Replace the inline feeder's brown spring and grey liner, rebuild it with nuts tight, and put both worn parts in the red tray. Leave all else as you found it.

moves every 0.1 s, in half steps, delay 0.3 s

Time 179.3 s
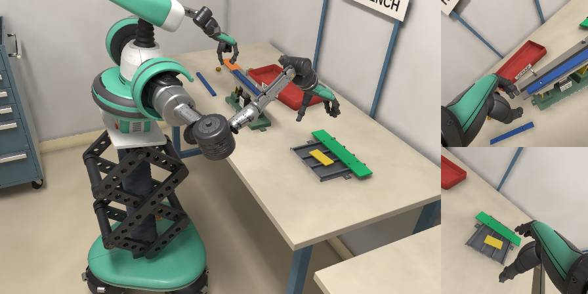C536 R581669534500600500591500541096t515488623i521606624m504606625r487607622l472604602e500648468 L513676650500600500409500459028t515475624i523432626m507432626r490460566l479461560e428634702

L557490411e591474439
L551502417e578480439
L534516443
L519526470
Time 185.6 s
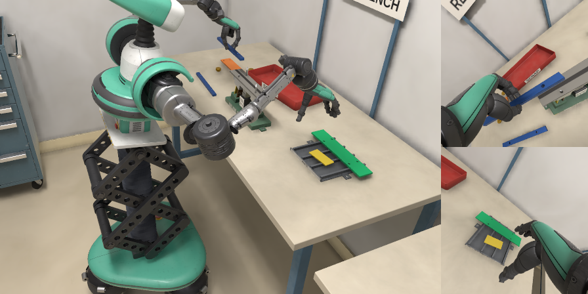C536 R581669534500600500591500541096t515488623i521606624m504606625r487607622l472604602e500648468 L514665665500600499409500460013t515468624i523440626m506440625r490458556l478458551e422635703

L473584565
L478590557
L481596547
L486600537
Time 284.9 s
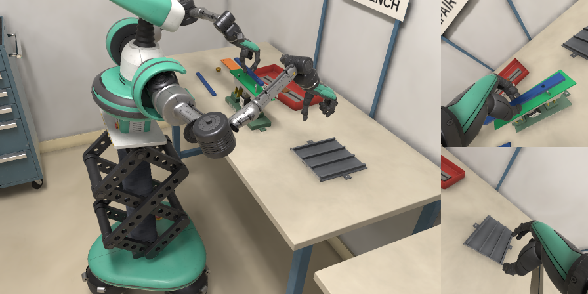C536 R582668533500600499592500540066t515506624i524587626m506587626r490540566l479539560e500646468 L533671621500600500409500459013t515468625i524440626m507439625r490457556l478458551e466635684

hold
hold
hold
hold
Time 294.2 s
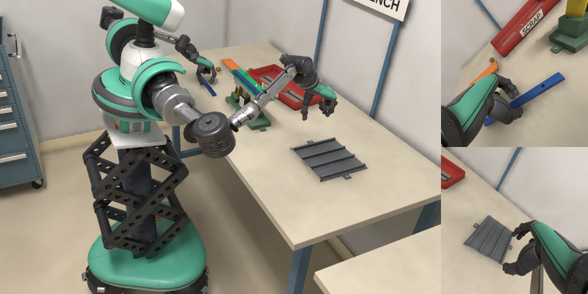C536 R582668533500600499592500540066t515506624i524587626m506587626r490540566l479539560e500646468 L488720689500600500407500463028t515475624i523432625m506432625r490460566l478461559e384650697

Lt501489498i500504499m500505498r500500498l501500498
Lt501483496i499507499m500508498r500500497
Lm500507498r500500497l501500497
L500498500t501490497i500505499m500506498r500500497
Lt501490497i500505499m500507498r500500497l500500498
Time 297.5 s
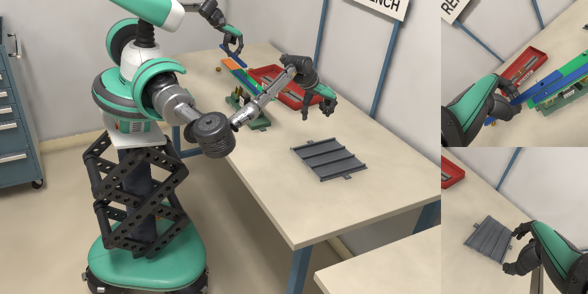C536 R582668533500600499592500540066t515506624i524587626m506587626r490540566l479539560e501646468 L519667651500600500408500461013t516466624i524438625m506438625r490457556l478459551e435640702

L565504416
L558518425
L538530452499498498500
L517534477
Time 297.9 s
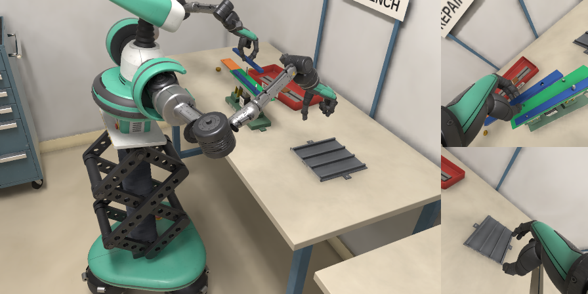C536 R582668533500600499592500540066t515506624i524587626m506587626r490540566l479539560e500646468 L533665633499600500408499460013t516466624i524438625m506438625r490457556l478459551e457635691

L504526494
L500516500
hold
L498502501
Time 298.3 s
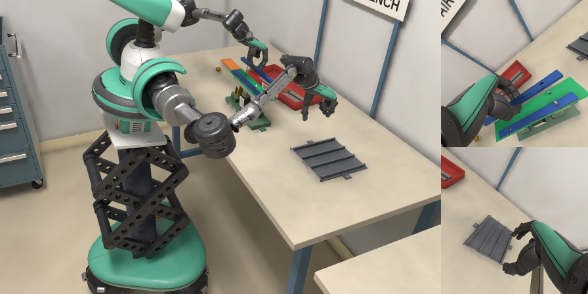C536 R582668533500600499592500540066t515506624i524587626m506587626r490540566l479539560e501646468 L540671624500600500409500459013t516466624i524438625m506438625r490457556l478459551e467636683

hold
hold
L500498500
hold
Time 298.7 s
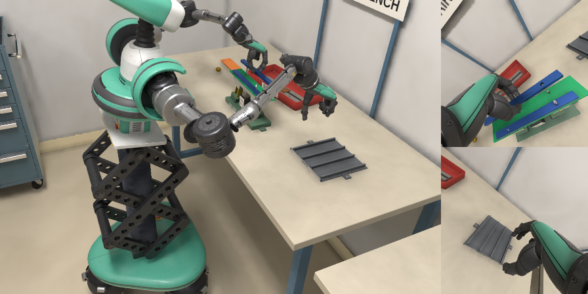C536 R582668533500600499592500540066t515506624i524587626m506587626r490540566l479539560e500646468 L540673625500600500409500459013t516466624i524438625m506438625r490457556l478459551e468637683

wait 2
L498500501500502500500
hold
L498500501500504500500
L498502501
L498504501
L500506500
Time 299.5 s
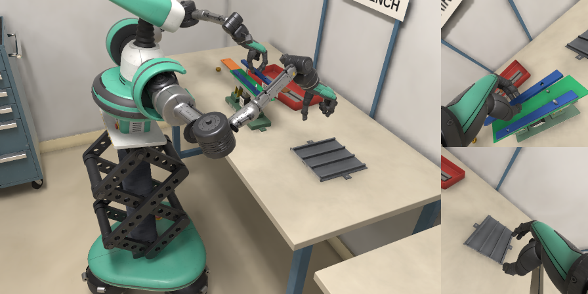C536 R582668533500600499592500540066t515506624i524587626m506587626r490540566l479539560e500646468 L540673625500600500408500460013t516466624i524438625m506438625r490457556l478459551e467637683

L500506500e498496501
L500506500
L500506500
L498510501
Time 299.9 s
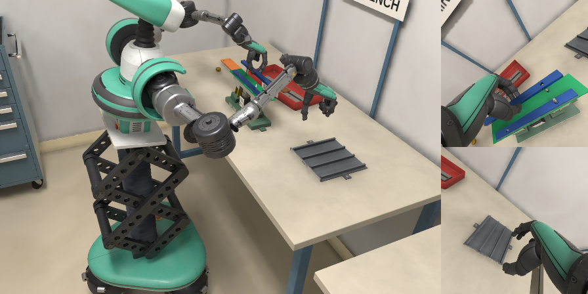C536 R582668533500600499592500540066t515506624i524587626m506587626r490540566l479539560e500646468 L540674625500600500408500461013t516466624i524438625m506438625r490457556l478459551e467638684

L498510501
L500510500t501486495i499506499m500509496
L500510500
L500510500
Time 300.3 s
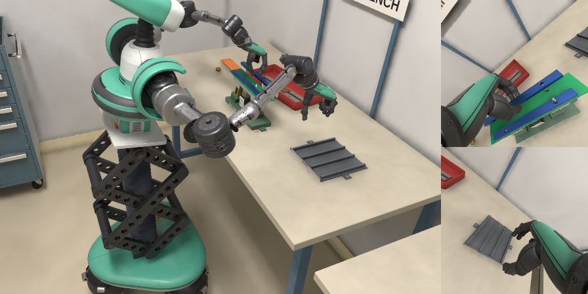C536 R582668533500600499592500540066t515506624i524587626m506587626r490540566l479539560e500646468 L540676625500600500408500461013t516466624i524438625m506438625r490457556l478459551e467638684

L498510501
L500512500
L500512500
L500510500
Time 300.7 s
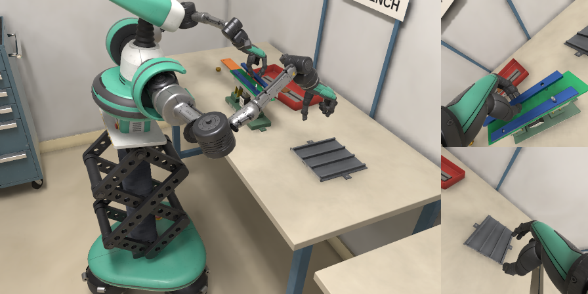C536 R582668533500600499592500540066t515506624i524587626m506587626r490540566l479539560e500646468 L540678625500600500408500461013t516466624i523437625m507438625r490457556l478459551e467639684

L500510500
L500510500
L498510501
L498510501
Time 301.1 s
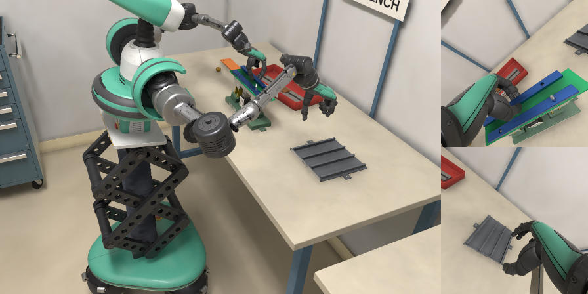C536 R582668533500600499592500540066t515506624i524587626m506587626r490540566l479539560e500646468 L540681625500600500408500461013t516466624i523437625m507438625r490457556l478459551e467640684

L500510500
L500508500
L500506500
L500498500
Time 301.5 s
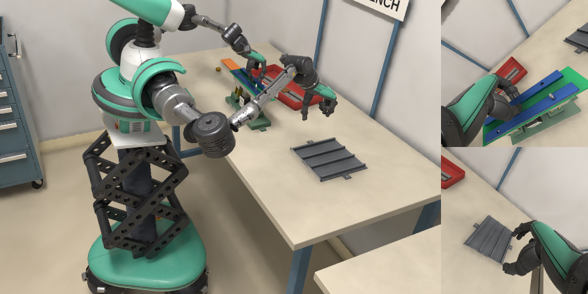C536 R582668533500600499592500540066t515506624i524587626m506587626r490540566l479539560e500646468 L540683625500600500408500461013t516466624i523438625m507438625r490457556l478459551e467642684

hold
hold
hold
hold
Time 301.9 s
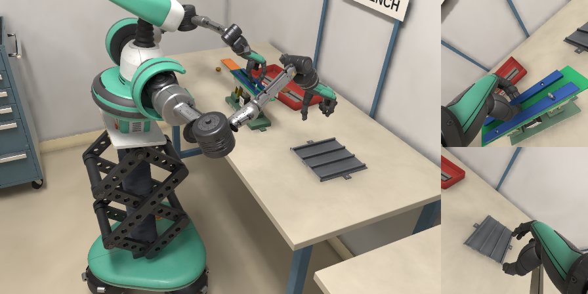C536 R581668533500600499592500540066t515506624i524587626m506587626r490540566l479539560e500646468 L540684625500600500408500461013t516466624i523438625m507438625r490457556l478459551e467642684

hold
L500500500t500487495i499505498m499508497
Lt500494498i500502499m500504499
Lt500501500i500499500m500499500
L498498501
Lt500501500i500498500m500498500
Lt500502500i500498500m500498500
Lt500504500i500496500m500497500
Lt500503500i500497500
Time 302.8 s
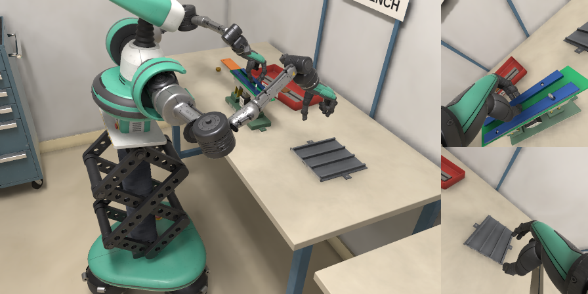C536 R582668533500600499592500540066t515506624i524587626m506587626r490540566l479539560e500646468 L540684625500600500408500461016t516468624i523436625m507437625r490457556l478459551e467642684

Lt500503500m500498500r500502504l500500503
Lt500503500
Lr500501502l500501501
L500498500t499503501r500500501l500501501
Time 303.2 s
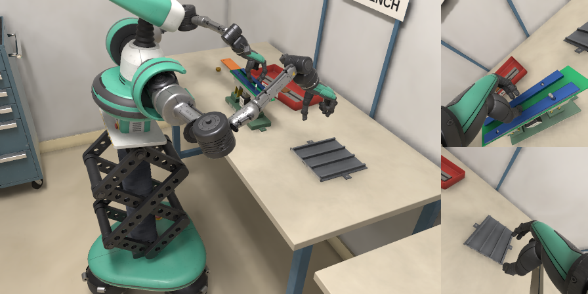C536 R582668533500600499592500540066t515506624i524587626m506587626r490540566l479539560e500646468 L540683625500600500408500461023t516471624i523433625m507434625r490457556l478459551e467642684

hold
L499488498t499503501
L497476499
L498460505l501500500
L497452514r500500502l501500502
